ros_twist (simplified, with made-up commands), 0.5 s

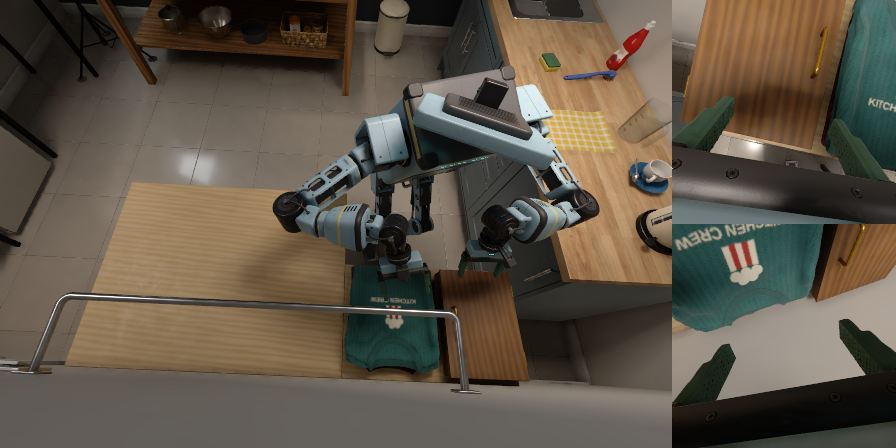R 486 -299 241, 66 10 -74, 13 96 25, 110. L 486 -46 203, 44 -8 -89, -29 -96 -6, 100. Base. Camera 609 -578 1131, -39 14 -91, 27 96 4

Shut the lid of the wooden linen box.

right_twist: {linear: {x: 0.000, y: 0.000, z: 0.000}, angular: {x: 0.00, y: 0.00, z: 0.00}}
right_gripper: {position: 0.110}
left_twist: {linear: {x: -0.087, y: 0.082, z: 0.014}, angular: {x: -0.10, y: -0.01, z: -0.04}}
left_gripper: {position: 0.108}
cmd_vel: {linear: {x: 0.000, y: 0.000}, angular: {z: 0.000}}
